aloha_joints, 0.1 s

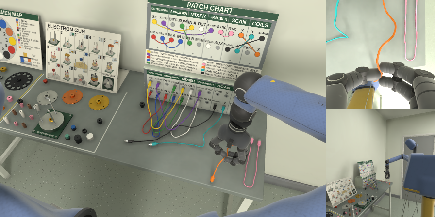R joints 110 62 -121 123 -75 3 -108, 588 -389 969, -5 1 -100, -23 -97 0, 0, tips 0 -10 159, 15 6 161, -15 7 160. Torso joints 756. Base. Camera 24 -310 1843, 63 19 -75, 29 -96 0
[1.925, 1.080, -2.107, 2.153, -1.313, 0.060, -1.880, 0.00, 0.000, -0.010, 0.159, 0.015, 0.006, 0.161, -0.015, 0.007, 0.160, 0.756, 0.000, 0.000, 0.000]

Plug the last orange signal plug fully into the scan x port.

[1.964, 1.066, -2.097, 2.131, -1.328, 0.109, -1.687, 0.00, 0.000, -0.006, 0.157, 0.015, 0.001, 0.158, -0.015, 0.002, 0.158, 0.755, 0.000, 0.000, 0.000]
